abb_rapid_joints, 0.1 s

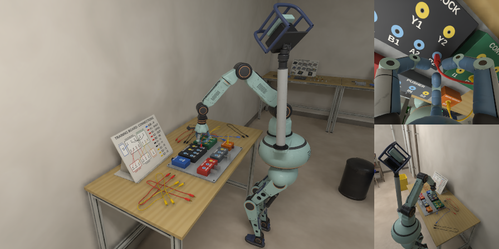R joints -35 35 99 -6 40 124, 410 297 904, 0 0 -100, 10 -100 0, 21, tips 0 -19 132, 16 9 132, -16 9 132. Torso joints 290. Base. Camera -272 1586 1661, 48 -78 -39, -85 -53 0
MoveAbsJ [-34.9,35.0,99.4,-6.0,40.3,123.8], vmax, fine, tool0;
g_MoveTo 21.4;
Set_thumb [0.0,-18.7,131.9];
Set_index [16.3,8.9,131.8];
Set_middle [-16.4,9.1,131.8];
Set_torso [290.3];
Set_base [0.0,0.0,0.0];

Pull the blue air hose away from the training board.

MoveAbsJ [-32.9,32.5,97.3,-5.2,44.7,121.6], vmax, fine, tool0;
g_MoveTo 22.3;
Set_thumb [0.0,-18.5,131.6];
Set_index [16.2,9.8,132.8];
Set_middle [-16.1,9.9,132.8];
Set_base [-0.1,0.0,0.0];
